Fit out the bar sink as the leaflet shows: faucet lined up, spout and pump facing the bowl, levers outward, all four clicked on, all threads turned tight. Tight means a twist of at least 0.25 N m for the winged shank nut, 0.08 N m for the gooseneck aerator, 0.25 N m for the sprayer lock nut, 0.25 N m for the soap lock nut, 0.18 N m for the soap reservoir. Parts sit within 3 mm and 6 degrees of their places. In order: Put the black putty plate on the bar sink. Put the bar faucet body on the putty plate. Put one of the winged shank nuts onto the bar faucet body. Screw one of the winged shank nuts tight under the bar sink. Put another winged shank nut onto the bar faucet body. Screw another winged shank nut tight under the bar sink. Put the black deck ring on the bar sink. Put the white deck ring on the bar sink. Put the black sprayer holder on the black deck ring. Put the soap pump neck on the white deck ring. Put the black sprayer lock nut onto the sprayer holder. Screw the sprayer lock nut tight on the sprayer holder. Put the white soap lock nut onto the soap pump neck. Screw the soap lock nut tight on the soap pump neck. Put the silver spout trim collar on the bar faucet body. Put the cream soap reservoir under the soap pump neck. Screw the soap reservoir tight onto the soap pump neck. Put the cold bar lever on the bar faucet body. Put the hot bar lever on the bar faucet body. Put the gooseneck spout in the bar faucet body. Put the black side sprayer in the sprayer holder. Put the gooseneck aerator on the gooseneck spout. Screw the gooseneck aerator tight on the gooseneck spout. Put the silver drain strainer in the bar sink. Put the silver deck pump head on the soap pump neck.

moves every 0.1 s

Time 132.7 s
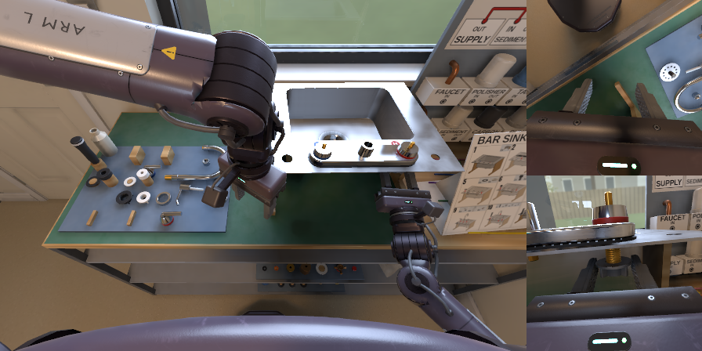C553 R588617346505482598600499495048e609602212 L497605307500600500420500559063e426514296 E500553

R496496499501485500500
R496496499501485500500
R496496498501484500500
R496496498501485500500
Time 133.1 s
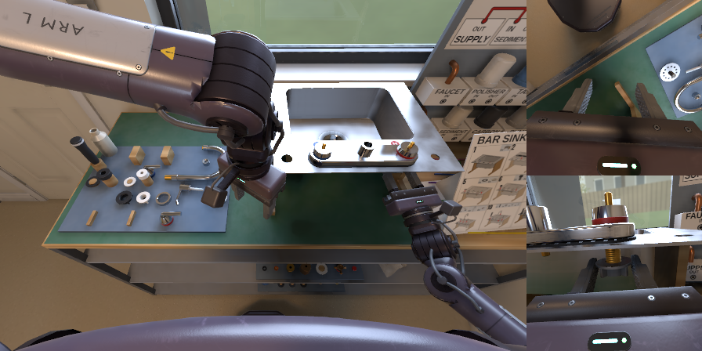C553 R587617346481482596598499519048e617593214 L496605307500600500420500560063e425514296 E500553

R497498498501491500500
R497499499
R498501499
R498502499
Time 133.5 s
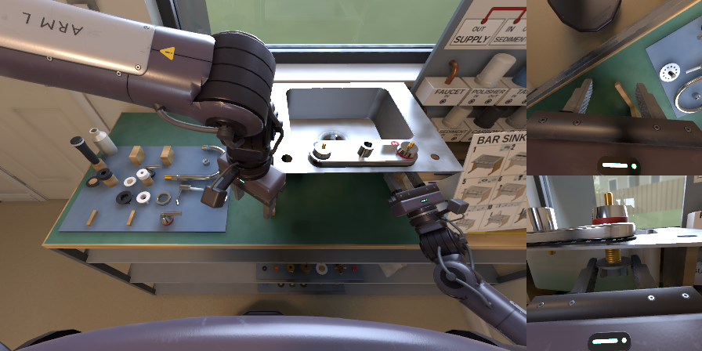C553 R587617346473481594596499527048e619591215 L496605307500600500420500560063e425514296 E500553

R498503499
hold
hold
R498501499
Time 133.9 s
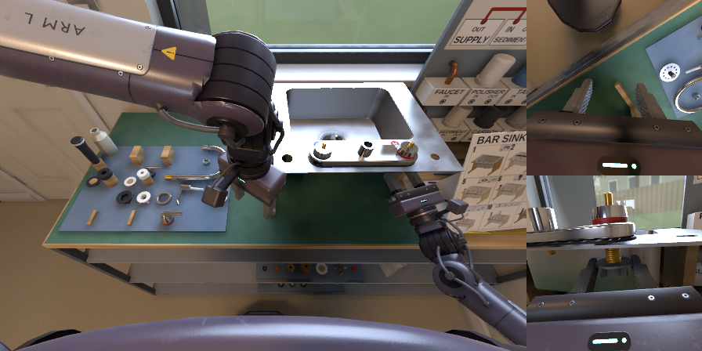C553 R587617347473480594596499527048e619592216 L497605308500600500420500559063e426514296 E500553

R498500499499500499510
R498499499499500499506
hold
hold
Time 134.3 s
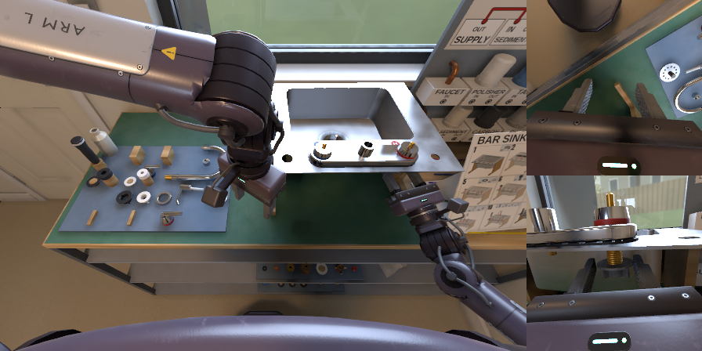C553 R586617346473481594596499528054e619591215 L497605307500600500420500560063e426514296 E500553

R499501498500501500500
hold
R500500499500501500500
R500498498500504500500
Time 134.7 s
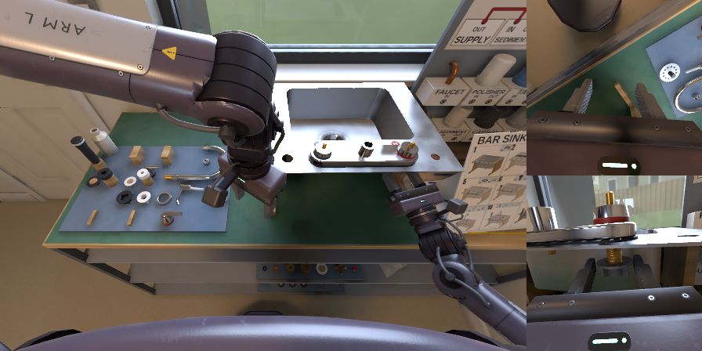C553 R587617346475481595597499525054e619591215 L497605307500600500420500560063e426514296 E500553

R500497497500508500500
R500496496499512500500
R501495496499514500500
R501495496499513500500
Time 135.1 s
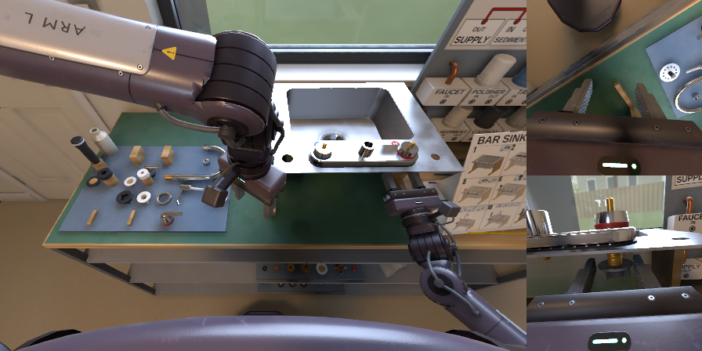C553 R587616345490482598599500510054e615595212 L497605307500600500420500560063e426514296 E500553

R500496497500510500500
R497498498
R494499500
R495498509
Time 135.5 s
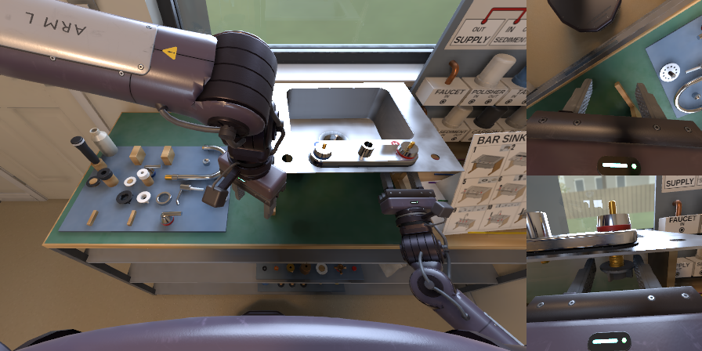C553 R587615345499482598600500501055e612599211 L497605308500600500420500560063e426514296 E500553

R496498518
R496499522500500500500
R496499521e498510519
R502499513
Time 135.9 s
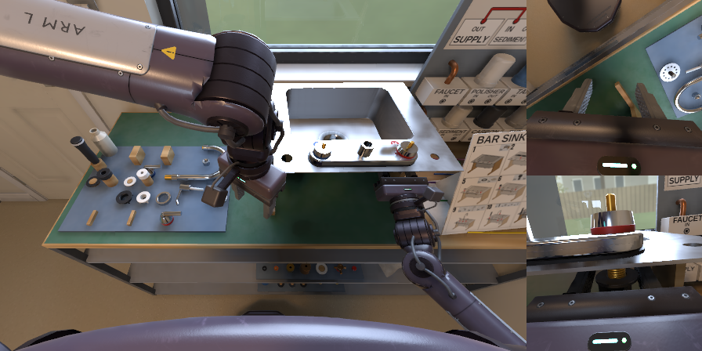C553 R587615354500482598600500500055e610603218 L496605308500600500420500559063e426514296 E500553

R506499503
R506499490
R503500479
R501499475
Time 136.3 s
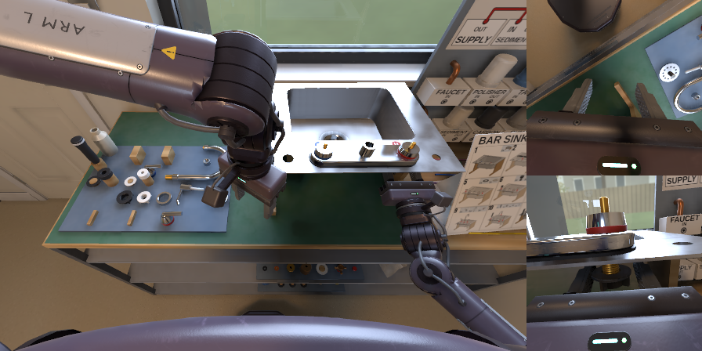C553 R589615349499482598600500501054e612600215 L497605307500600500420500560063e426514296 E500553

R499499477
R494499486
R490499497
R491499509
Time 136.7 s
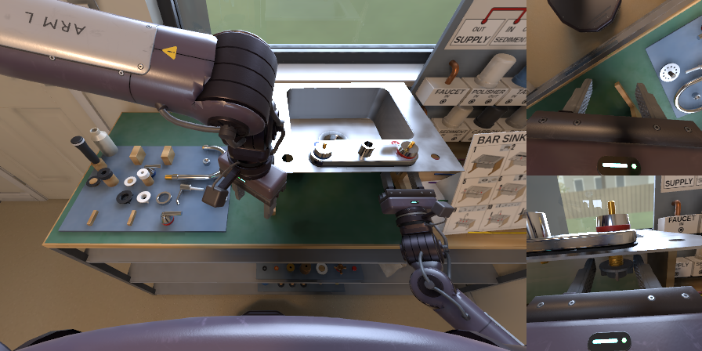C553 R587615346500482598600500500055e612599211 L497605308500600500420500560063e426514296 E500553

R495499518
R496499522
R497499522
R501499514
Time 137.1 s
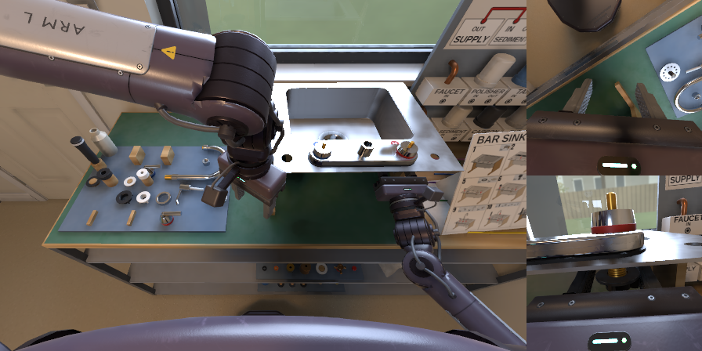C553 R587615355500482598600500500054e610604217 L497605308500600500420500560063e426514296 E500553

R507499502
R507498489
R503499479e507487489
R501499476
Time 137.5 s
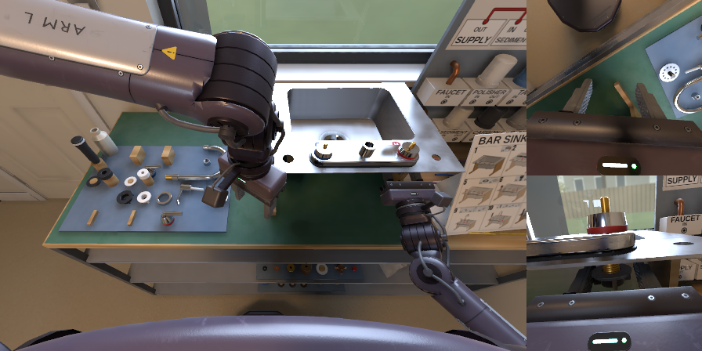C553 R589615349499482598600500501054e613600215 L497605307500600500420500560063e426514296 E500553

R500499477
R493499486
R490499495
R492499499
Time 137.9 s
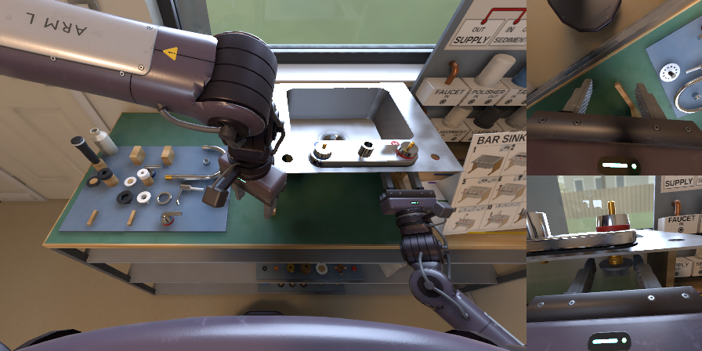C553 R587615345500482598600500500055e612598211 L497606308500600500420500560063e426514296 E500553

R495498499
hold
hold
R495498509
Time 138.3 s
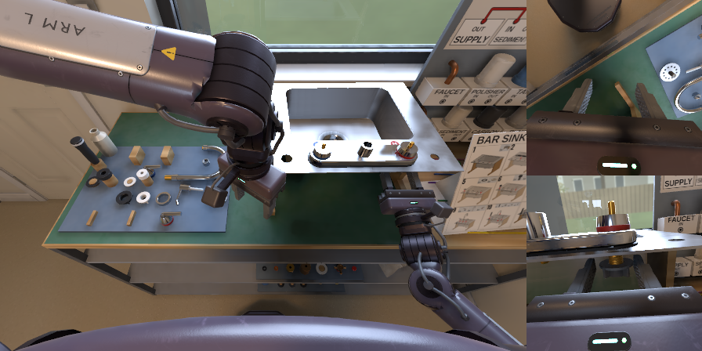C553 R587615345500482598600500500055e612599211 L496606307500600500420500559063e425514296 E500553

R495499519
R496499523
R497499522
R501499514
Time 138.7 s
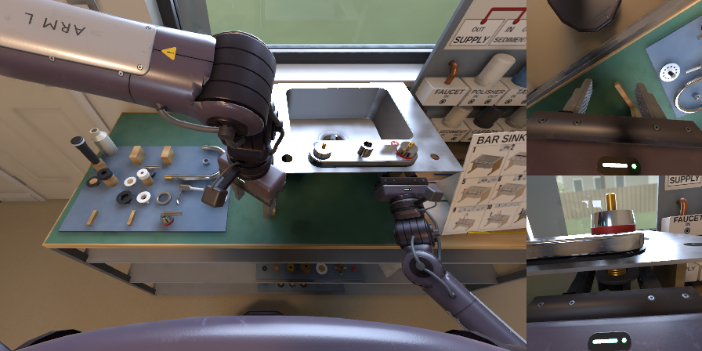C553 R587615354500482598600500500055e610604218 L496606308500600500420500559063e426514296 E500553

R506499503
R506499489
R503499479
R501498476
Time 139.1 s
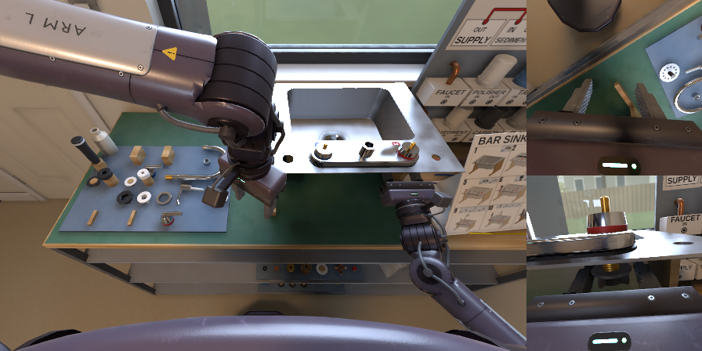C553 R589615349499482598600500501054e612601215 L497606307500600500420500560063e426514296 E500553

R500499477
R494499486
R490499497
R491499509e498508511
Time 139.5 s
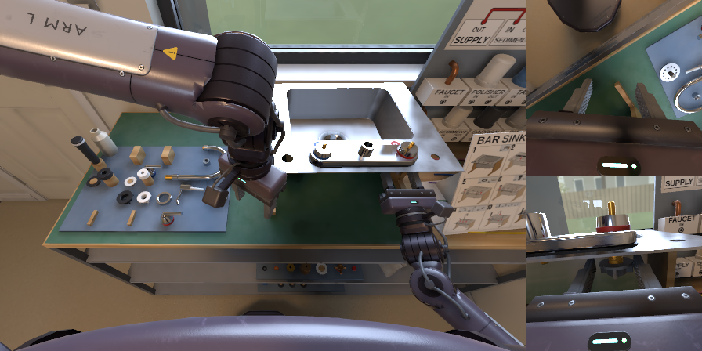C553 R587615346500482598600500500055e612599211 L497605308500600500420500560063e426514296 E500553

R495499518
R495499523
R497499522
R501499513
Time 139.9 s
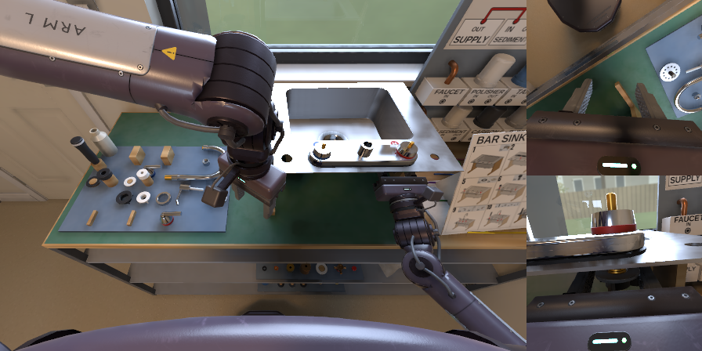C553 R587615355500482598600500500054e610603218 L496606308500600500420500559063e426514296 E500553

R507499502
R507499489
R503499479
R500499476
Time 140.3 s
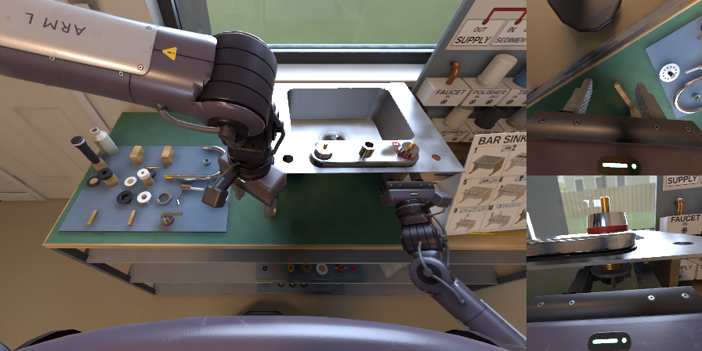C553 R589615349499482598600500501054e612600215 L497606307500600500420500560063e426514296 E500553

R500499477
R494498486
R489498497
R491499509
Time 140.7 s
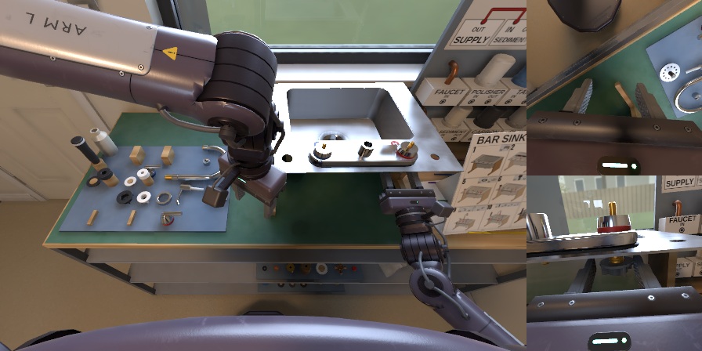C553 R587615346500482598600500500055e612599211 L497605308500600500420500560063e426514296 E500553

R496500518
R496500523
R496499522
R502499513
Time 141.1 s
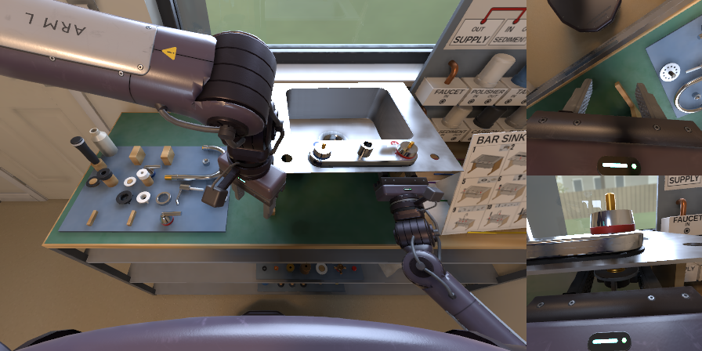C553 R587615354500482598600500500054e610604217 L496606308500600500420500559063e426514296 E500553

R506499502e506495505
R506498490
R503499480
R501499475
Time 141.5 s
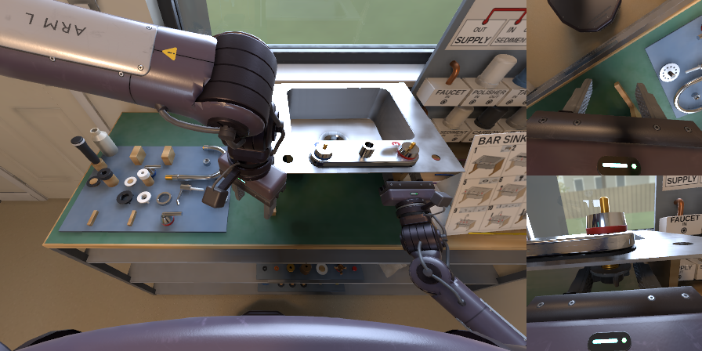C553 R589615349499482598600500501054e613600215 L497606307500600500420500560063e426514296 E500553

R500499477
R497499486
R496499495
R496499499
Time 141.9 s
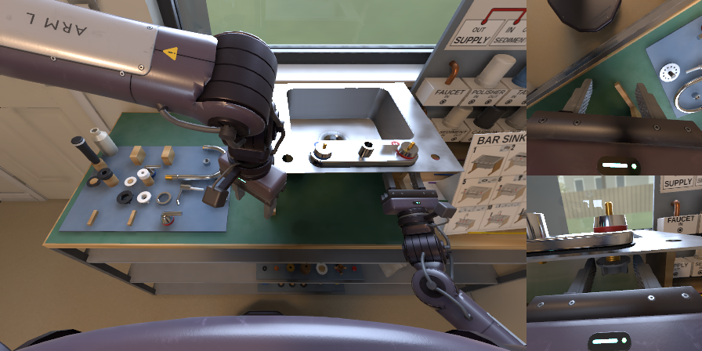C553 R588615345499482598600500501054e613598211 L497606308500600500420500560063e426514296 E500553

hold
R498499499
hold
hold
hold
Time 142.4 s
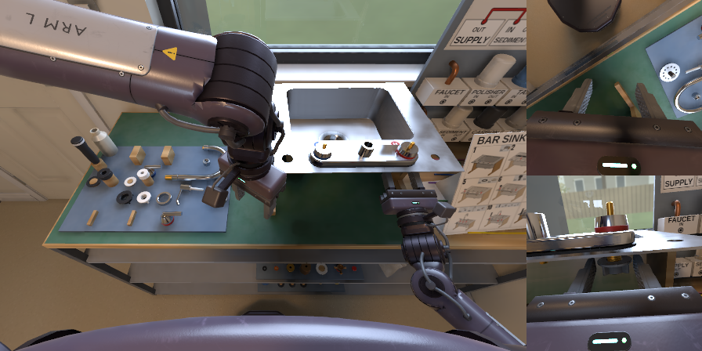C553 R588615345499482598600500501054e613598211 L497606308500600500420500560063e426514296 E500553

R499495499
R499492499
R496494499
R494497500
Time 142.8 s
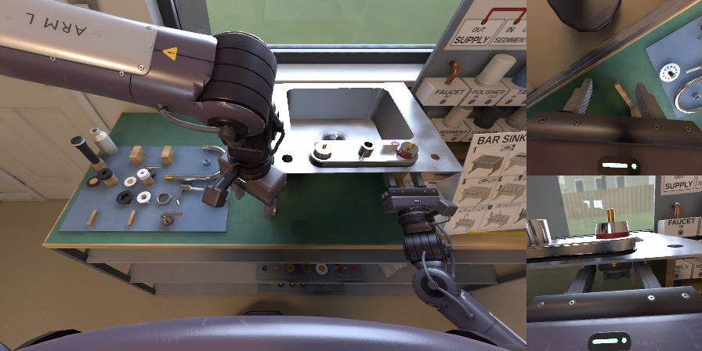C553 R587613345499482598600500501054e613597211 L497606308500600500420500560063e426514296 E500553

R495498509
R495498518
R496498523
R497499521
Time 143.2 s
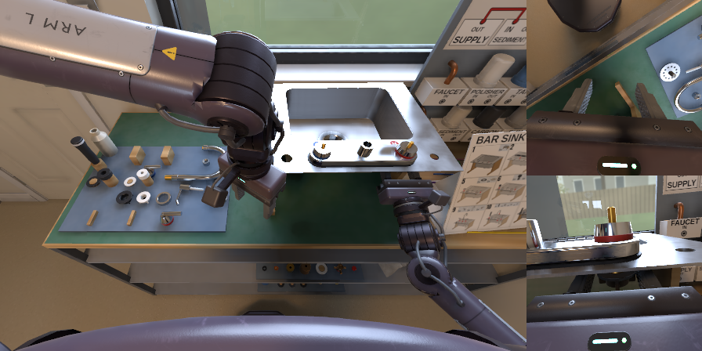C553 R586613352500482598600500500055e611602216 L496606308500600500420500560063e425514296 E500553

R502500513
R506499502
R506499489
R503499479
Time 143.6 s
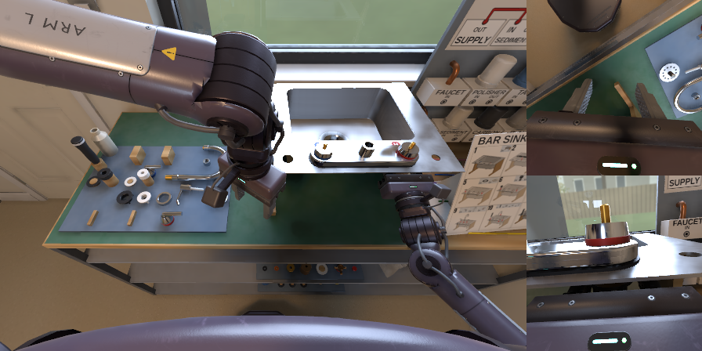C553 R589613353499482598600500501054e612601216 L497606307500600500420500559063e426514296 E500553

R501499475e506487486
R499499477
R494499486
R491499496
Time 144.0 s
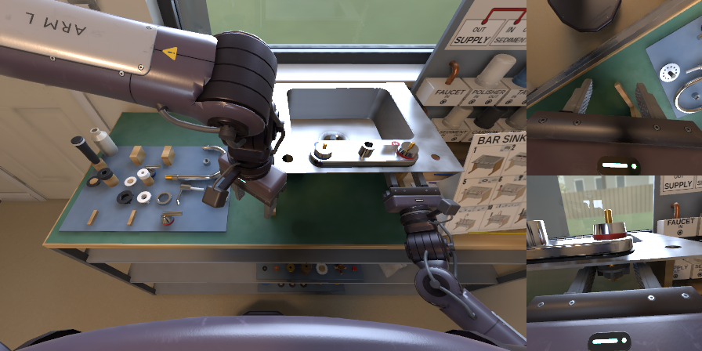C553 R588613345499482598600500501054e614597211 L497605307500600500420500560063e426514296 E500553

R492499509
R495499519
R496499523
R497499521
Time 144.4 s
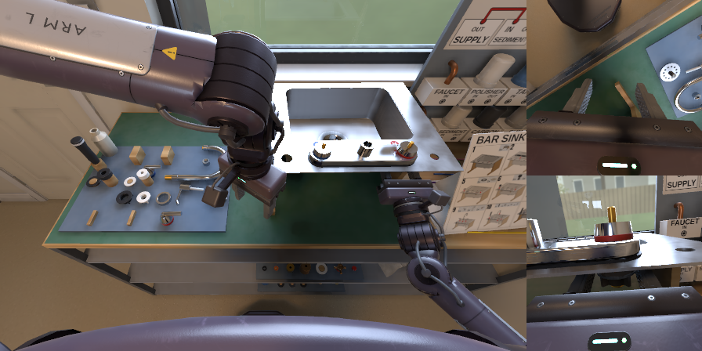C553 R587613352500482598600500500055e611601216 L497605308500600500420500559063e426514296 E500553

R501499513
R507499502
R507499489
R503499479
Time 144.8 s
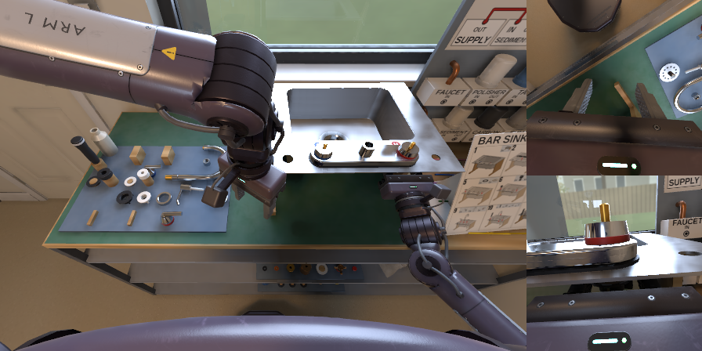C553 R589613353499482598600500501054e612601216 L497606307500600500420500559063e426514296 E500553

R501499476
R500499477
R494499486e502494494
R490499496
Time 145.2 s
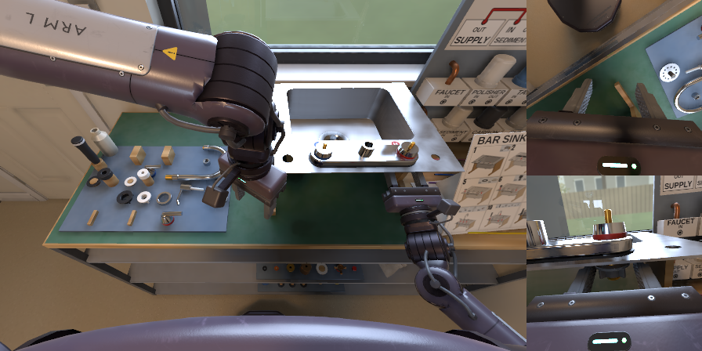C553 R588613345499482598600500501054e614597211 L497606307500600500420500560063e426514296 E500553

R492498509
R495499518
R496499523
R496499522
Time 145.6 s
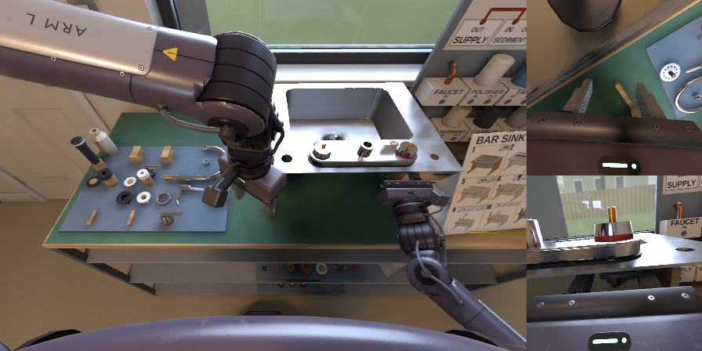C553 R587613352500482598600500500055e611601216 L497606308500600500420500559063e426514296 E500553

R495499513
hold
hold
hold
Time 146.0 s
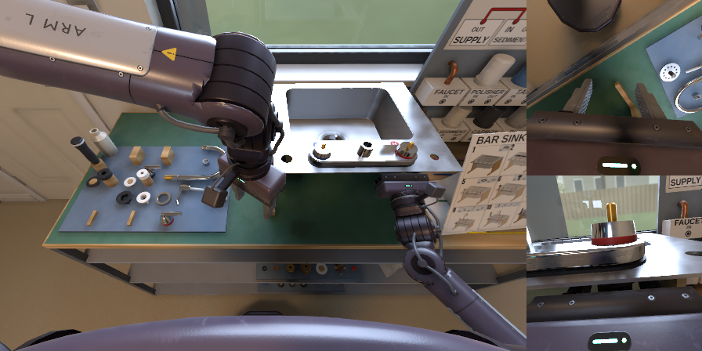C553 R586613355500482598600500500055e611603218 L496606308500600500420500560063e425514296 E500553

R502499499
R507499498
R507499490
R503500480
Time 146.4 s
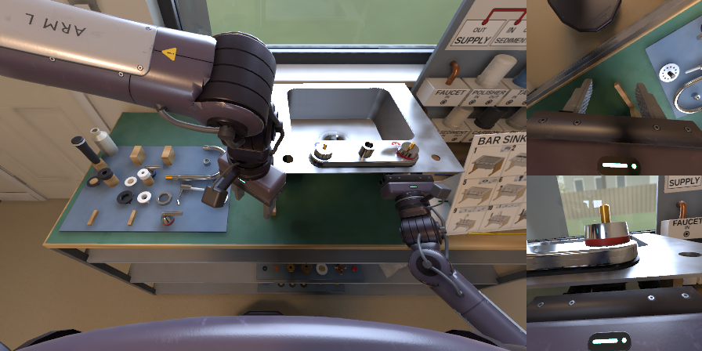C553 R589613354499482598600500501054e612601217 L497606307500600500420500559063e426514296 E500553

R501499475
R500499476
R494499485
R490499496
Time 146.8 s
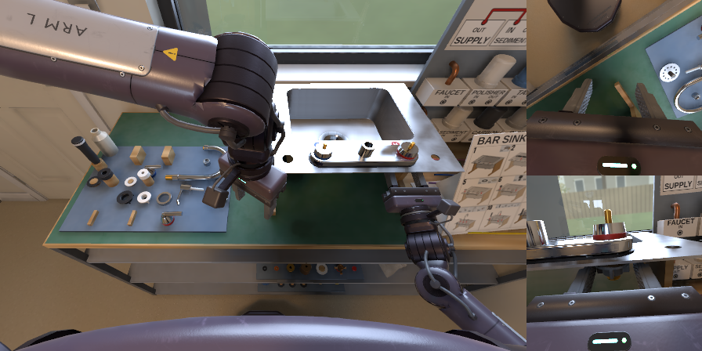C553 R588613345499482598600500501054e613597211 L497606307500600500420500560063e426514296 E500553

R491499509e498509511
R495499519
R496499523
R497499521
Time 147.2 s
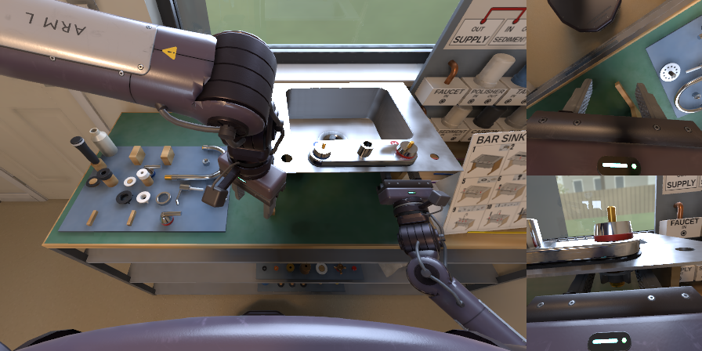C553 R587613351500482598600500500055e611601216 L497605308500600500420500559063e426514296 E500553

R501499513
R507499502
R507498489
R503499479
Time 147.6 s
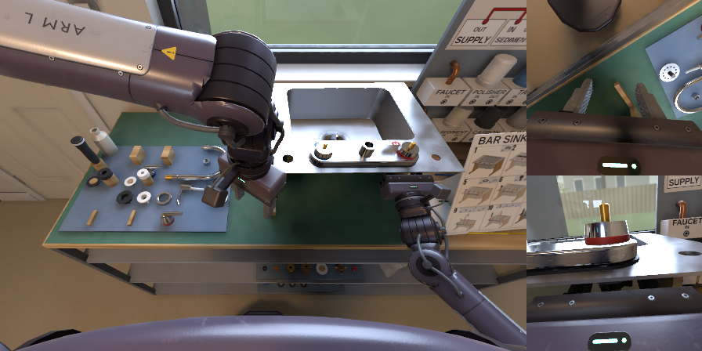C553 R589613353499482598600500501054e613601216 L497605307500600500420500559063e426514296 E500553

R500499476
R500499477
R494499486
R490499497
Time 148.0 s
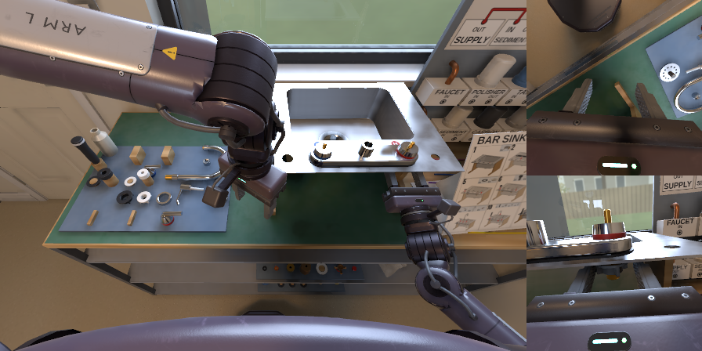C553 R589613345499482598600500501054e613597211 L497605307500600500420500560063e426514296 E500553

R491498509
R495499518
R496499522
R496500522e499509520
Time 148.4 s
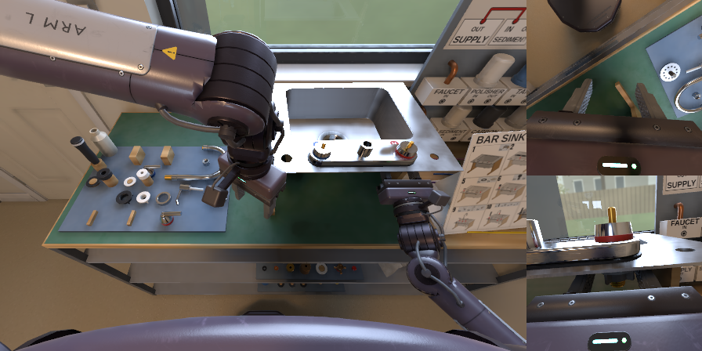C553 R586613352500482598600500500054e611602216 L497605308500600500420500559063e425514296 E500553

R503499513
R507499502
R506499489
R502499479
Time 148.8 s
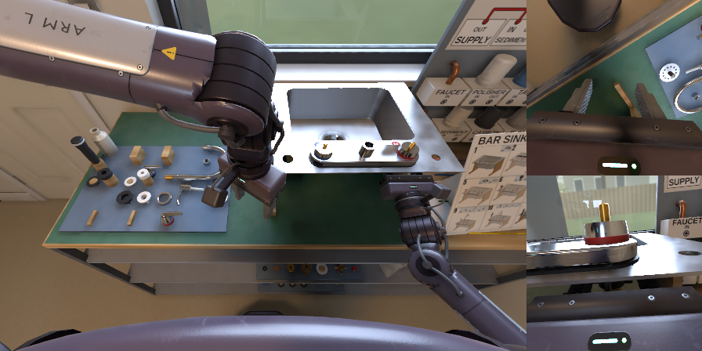C553 R589613353499482598600500501054e613601216 L497606307500600500420500559063e426514296 E500553

R501498476
R500498477
R497499486
R496499495
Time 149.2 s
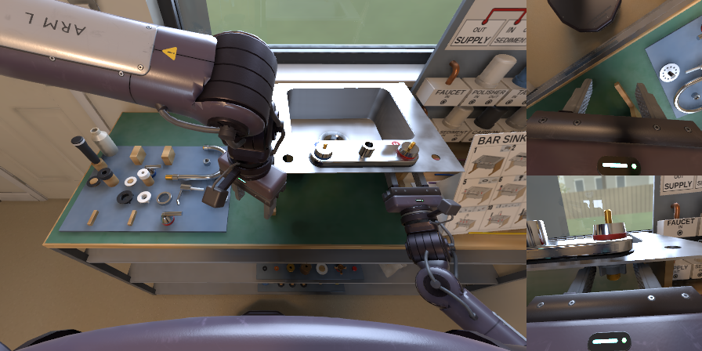C553 R589613345499482598600500501054e614596211 L497605307500600500420500560063e426514296 E500553

R496499499
hold
R498499499
hold
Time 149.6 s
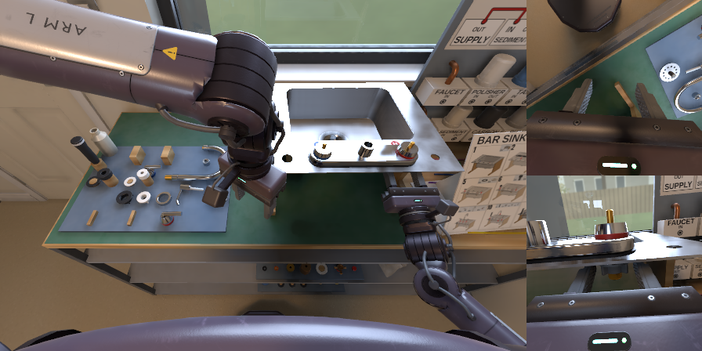C553 R588613345499482598600500501054e613597211 L497606307500600500420500560063e426514296 E500553

hold
hold
R499499498495500500500
R499498497490500500500
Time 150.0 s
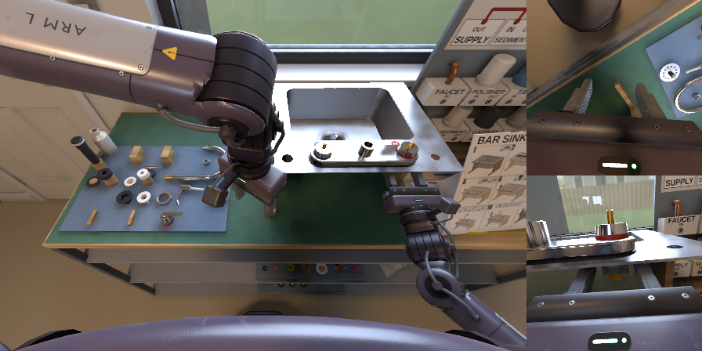C553 R588613344499487599600500501054e614596210 L497606307500600500420500559063e426514296 E500553

R500497497489500500500
R499497497490500500500
R496498498494500500500
R494499500
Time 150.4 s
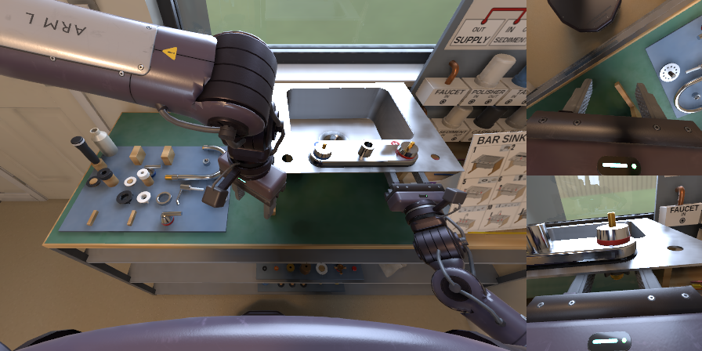C553 R587612344499499600600500501054e619588210 L497605308500600500420500560063e426514296 E500553

R495498506
R496499512
R496499516
R498499516e502506515
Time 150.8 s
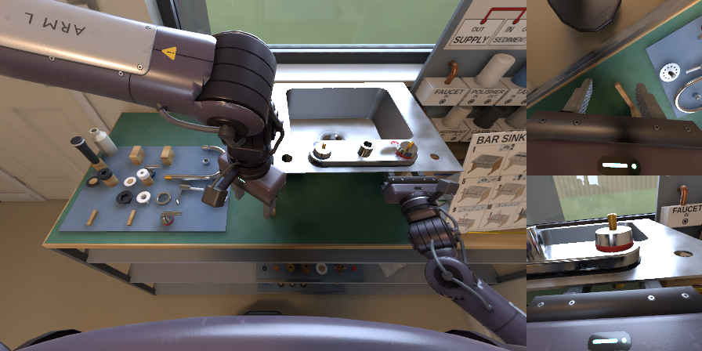C553 R587612349500499600600500500055e618592214 L497605308500600500420500559063e426514296 E500553

R502499509e504499510
R506499501e504495502
R505498492e503493495
R501499485
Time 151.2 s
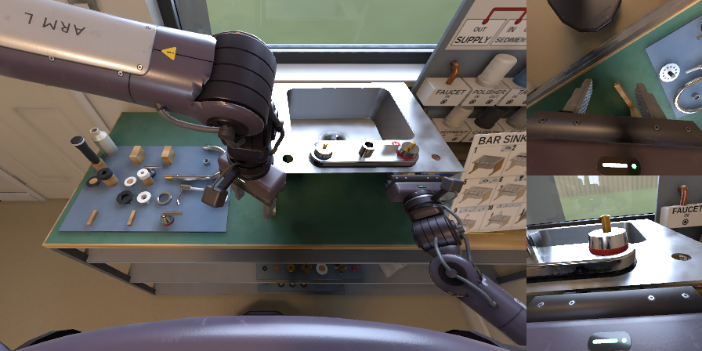C553 R589612349499499600600500501054e620590214 L497606307500600500420500559063e426514296 E500553

R500499482
R499499482
R494499489
R490498498
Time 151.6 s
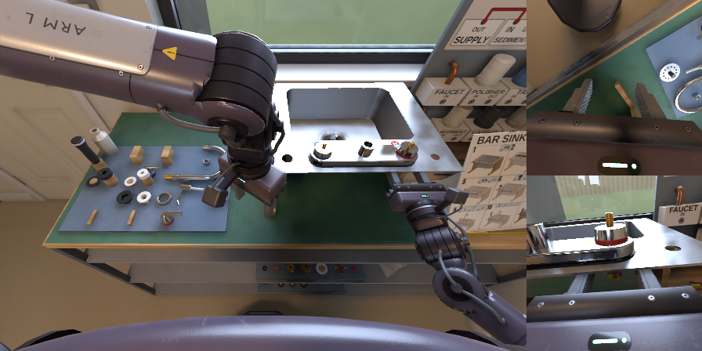C553 R587612344499499600600500501054e619587210 L497605308500600500420500560063e426514296 E500553

R493498507
R497499513
R497499516
R497499516
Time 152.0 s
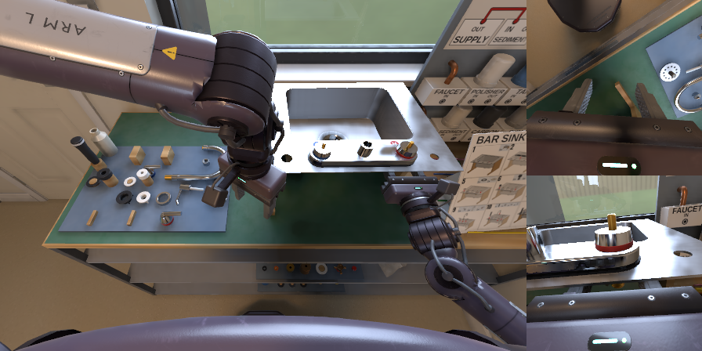C553 R587612350500499600600500500054e618592214 L497605308500600500420500559063e426514296 E500553

R501499510
R507499501
R507499491
R503499484
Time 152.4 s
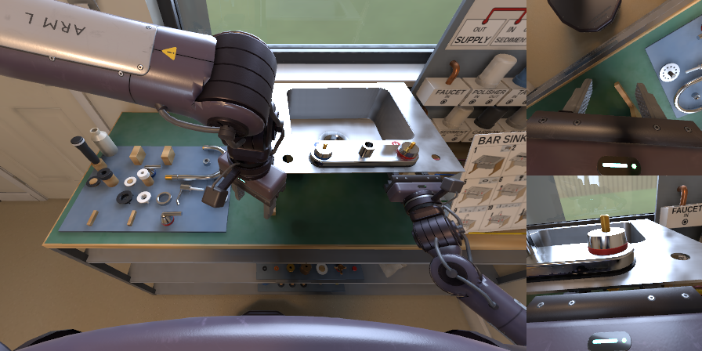C553 R589612350499499600600500501054e619591214 L497606307500600500420500559063e426514296 E500553

R500499482e504488491
R500499483
R495499489
R491499497
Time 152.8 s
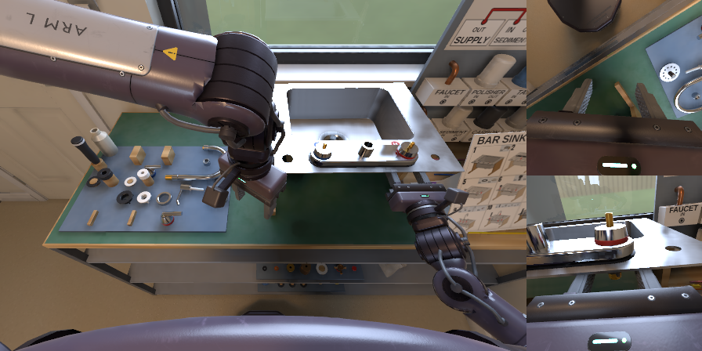C553 R588612344499499600600500501054e620587210 L497606308500600500420500560063e426514296 E500553

R492498506
R496499513
R497499516
R498499516
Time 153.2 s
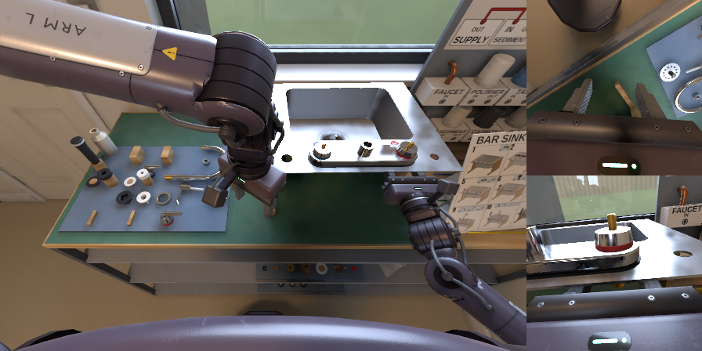C553 R587612350500499600600500500055e618592214 L497606308500600500420500559063e426514296 E500553

R501499509
R506499501
R506499492
R502499485
